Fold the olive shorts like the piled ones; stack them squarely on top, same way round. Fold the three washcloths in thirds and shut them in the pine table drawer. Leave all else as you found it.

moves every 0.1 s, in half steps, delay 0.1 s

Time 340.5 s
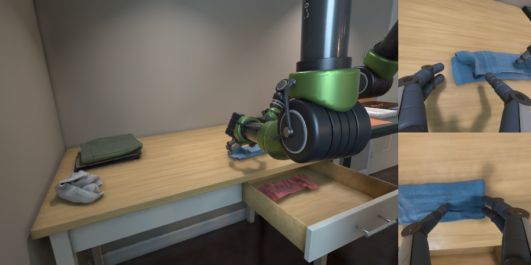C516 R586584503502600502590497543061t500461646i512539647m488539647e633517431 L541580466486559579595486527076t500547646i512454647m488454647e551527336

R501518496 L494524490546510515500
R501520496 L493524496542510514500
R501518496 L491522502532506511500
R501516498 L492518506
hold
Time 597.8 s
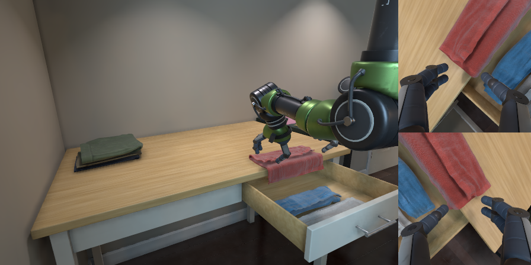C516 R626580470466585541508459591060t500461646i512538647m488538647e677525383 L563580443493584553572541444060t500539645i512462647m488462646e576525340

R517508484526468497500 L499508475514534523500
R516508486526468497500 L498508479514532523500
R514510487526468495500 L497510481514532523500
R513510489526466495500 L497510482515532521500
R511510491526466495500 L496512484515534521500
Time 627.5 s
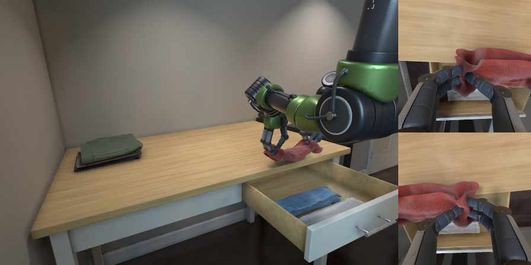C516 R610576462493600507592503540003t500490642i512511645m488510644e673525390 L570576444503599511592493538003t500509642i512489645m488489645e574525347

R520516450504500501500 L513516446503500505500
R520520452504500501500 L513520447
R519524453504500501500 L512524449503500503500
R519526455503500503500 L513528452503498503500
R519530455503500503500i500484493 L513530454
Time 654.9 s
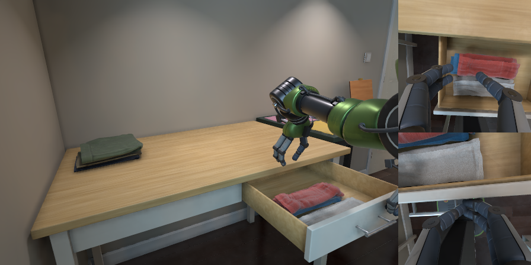C516 R641608397481595523591508541000t500496644i512504646m488504646e721505346 L573575424490597522592500539042t500530646i512471647m488471647e580523320

R492498514
R488498520503500503500
R487498525505500504500
R486500529
R485500533507500504500
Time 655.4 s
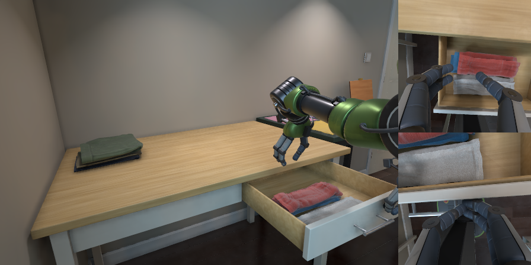C516 R641608399480595524591509541000t500495644i512504646m488504646e718506344 L573575424490597523592500539042t500530646i512471647m488471647e580523320

R482500536509500505500
R481500538509500505500
R479500544511500505500
R479500546511500505500m500499500
R476500547513498506500
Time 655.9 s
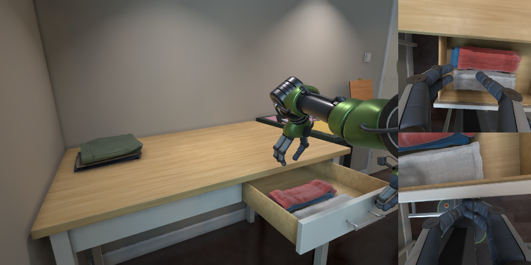C516 R638608405477593529590509542000t500495644i512504645m488504646e712508342 L573575424490597523592500539042t500530646i512471647m488471647e580523320

R476500549514498508500
R475500551514500508500t500501500
R477500552516500509500
R475500551517500507500
R477500552517500507500
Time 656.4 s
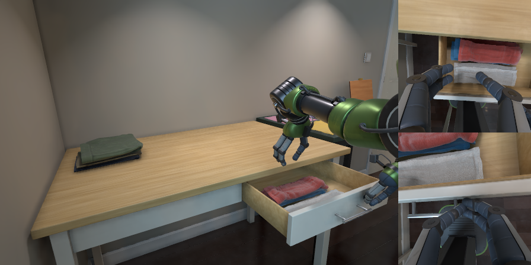C516 R634609413473589537590509543000t500495644i512504645m488503646e706511343 L573575424490597523592500539042t500530646i512471647m488471647e580523320

R478500550517500507500
R478500550516500509500
R477500552518500509500
R477500552518500509500
R475498551518500509500
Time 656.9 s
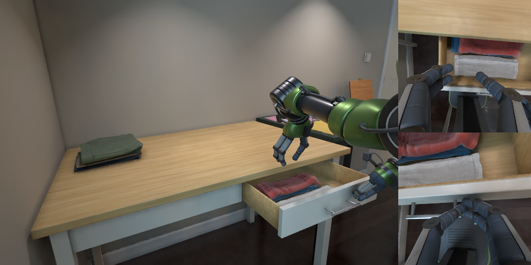C516 R631609421469583545589509544000t500495644i512504645m488503646e702513345 L573575424490597523592500539042t500530646i512471647m488471647e580523320

R477498552519500507500
R477498552519500507500
R477498552519498507500
R477498552518498509500
R478500550520498510500
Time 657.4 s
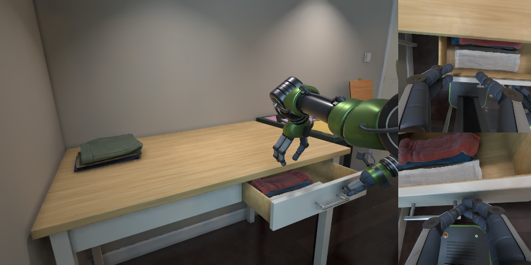C516 R627610429464577554588509546000t500495644i512504645m488503646e698516349 L573575424490597522592500539042t500530646i512471647m488471647e580523320

R477498552520500510500
R477500552520500510500
R477498552520500510500
R477498552520500510500
R477498552521500508500
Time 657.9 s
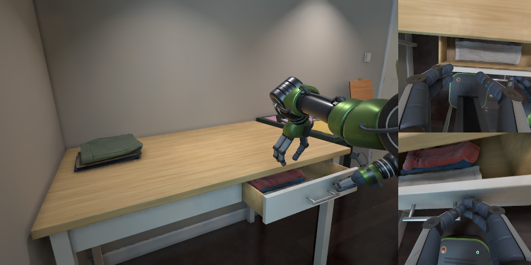C516 R624610437460567562588509547000t500495644i512503645m488503646e694519353 L573575424490597522592500539042t500530646i512471647m488471647e580523320

R477500552521500508500
R475500551521500508500
R475500551522500510500
R477500552522500510500
R477498552522498510500
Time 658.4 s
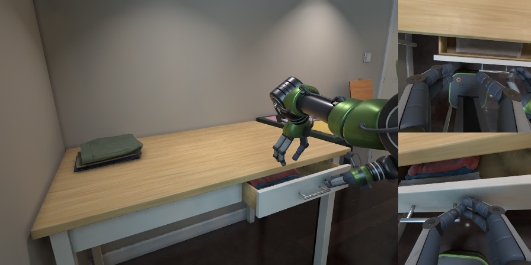C516 R620611445456556570587507548000t500495644i512503645m488503646e690521360 L573575424490597522592500539042t500530646i512471647m488471647e580523320

R477498554520498510500
R477498554521498508500
R475498553522500510500i500502501
R477500552523500508500
R476500549520500510500
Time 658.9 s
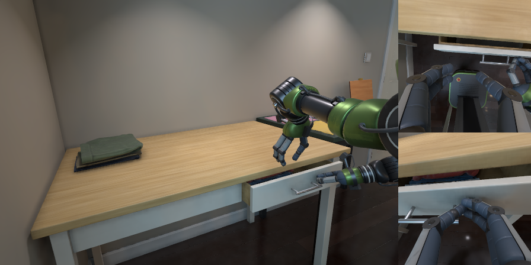C516 R617611453452543577586506550000t500495644i512503644m488503646e685524369 L573575424490597522592500539042t500530646i512471647m488471647e580523320

R479498546519500507500
R480498542515500506500t500500499
R483496539
R485496533
R486496527i500503502
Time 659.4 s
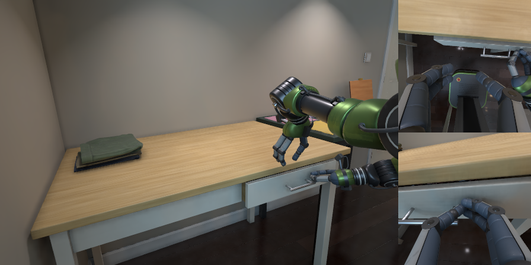C516 R614611460451535580586505551000t500495644i512502644m488503646e680525377 L573575424490597522592500539042t500530646i512471647m488471647e580523320

R487496523t500501500
R488496520
R491496516
hold
hold
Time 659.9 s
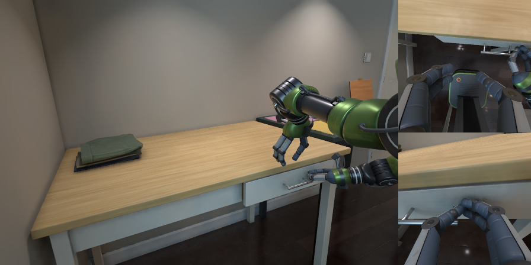C516 R613611462451534580586505551000t500495644i512502644m488503646e679525379 L573575424490597522592500539042t500530646i512471647m488471647e580523320

hold
R493494510
R492494514
R491494518
R490494520
R488494520m500499500
R488494521t500501500i500504502
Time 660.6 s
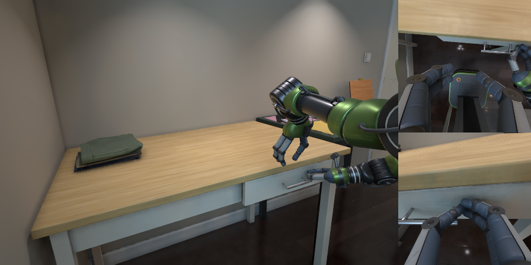C516 R612611463451535580586505551000t500494644i512502644m488503646e679525380 L573575424490597522592500539042t500530646i512471647m488471647e580523320

R488494521t500500499
R490494520t500500499
R490494520
R491494518t500501500
R491494518
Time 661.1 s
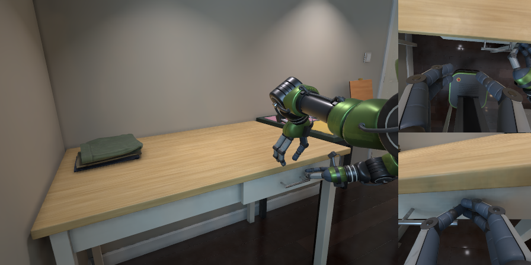C516 R611611466451535580586505551000t500494643i512502643m488502646e678525382 L573575424490597522592500539042t500530646i512471647m488471647e580523320

R491494516
hold
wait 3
R493496510
R492496512
hold
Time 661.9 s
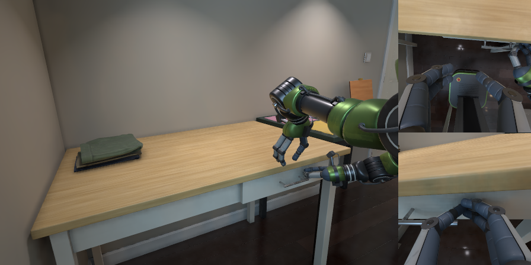C516 R611611467451535580586505551000t500494644i512502643m488502646e677525383 L573575424490597522592500539042t500530646i512471647m488471647e580523320

hold
hold
R492494514
R491494516t500501500
Rt500501500
Rt500501500
R489494516t500500499
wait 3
R493494510t500501501m500499500
R495492505i500505504
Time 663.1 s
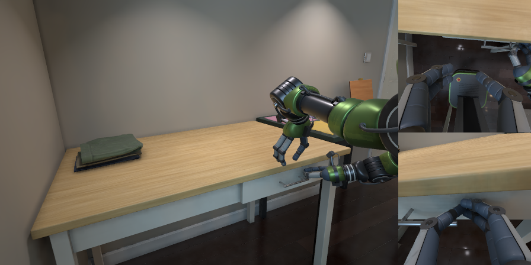C516 R611611467451535580586505551000t500493643i512501642m488502646e677525384 L573575424490597522592500539042t500530646i512471647m488471647e580523320

R499490498
R501488488
R509488476t500500499
R514490464
R519492453
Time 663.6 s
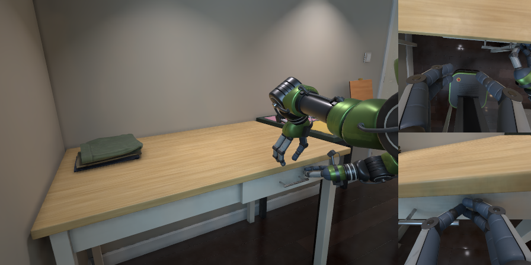C516 R612610464451534580586505551000t500494644i512505646m488502646e679525379 L573576424490597522592500539042t500530646i512471647m488471647e580523320

R520492452i500501500m500500499
R520490450496500499500t500492502i500508501m500509501
R519486453489500495500t500476503i500522502m500524502
R521480456481500493500t500472502i500526501m500527501
R520476458478500490500t500472500i500524500m500528500
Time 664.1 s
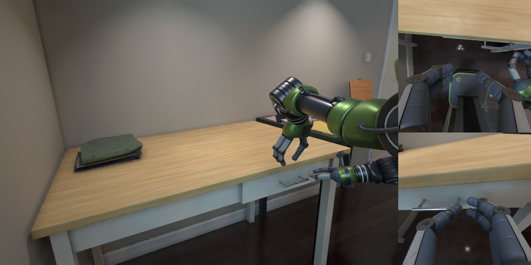C516 R615608455451539578586505551028t500475646i512522648m488519648e685524369 L573576424490597522592500539042t500530646i512471647m488471647e580523320

R521472460476502489500t500484499i500516499m500519499
R521468462476502489500
R520464466476502489500t500498500
R519462468476502489500
R519460470477502487500t500501500
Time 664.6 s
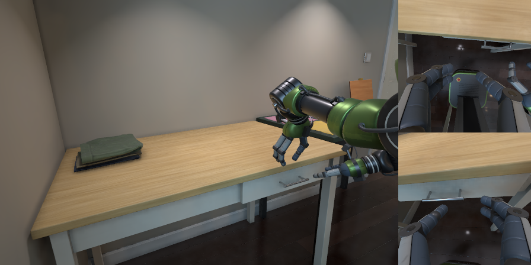C516 R619602448455555571587507549061t500459645i512538647m488538647e691520357 L573576424490597522592500539042t500530646i512471647m488471647e580523320

R518460472475502487500
R516458473475502487500
R513456477474502489500t500501500
R511454476472502488500
R510454480472502488500
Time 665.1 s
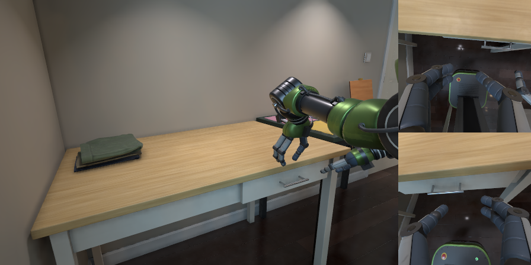C516 R622594443461569561588508547060t500460645i512538647m488538647e695517350 L573576424490597522592500539042t500530646i512471647m488471647e580523320

R507456481474502489500
R506462485476502489500
R506470487482500491500
R505476491486500492500
hold
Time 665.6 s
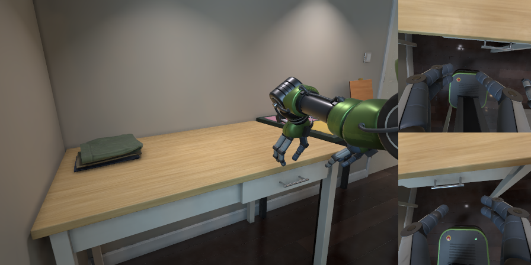C516 R624588440467580550589508545060t500461645i512538647m488538647e696516348 L573576424490597522592500539042t500530646i512471647m488471647e580523320

hold
hold
hold
hold
hold
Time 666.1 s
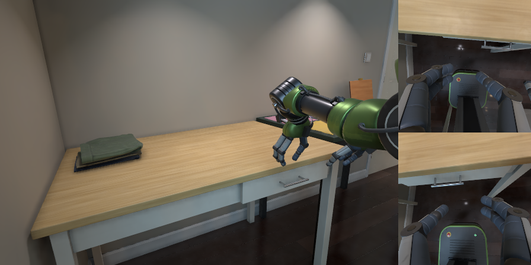C516 R624587439468581548589508545060t500461645i512538647m488538647e696516348 L573576424490597522592500539042t500530646i512471647m488471647e580523320

hold
hold
hold
hold
hold
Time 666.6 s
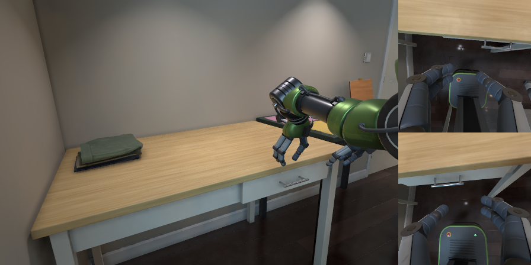C516 R624587440468581548589508545060t500461645i512538647m488538647e696516348 L573576424490597522592500539042t500530646i512471647m488471647e580523320

done
